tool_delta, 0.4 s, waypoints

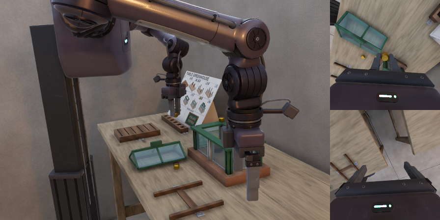R 145 318 578, 0 100 0, 0 0 -100, 110. L 20 368 1277, 0 100 0, 66 0 75, 24. Base. Camera 1391, -2 27 96, 100 7 0

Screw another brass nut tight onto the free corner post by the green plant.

R501501501 L416502496500501435477 B500500500
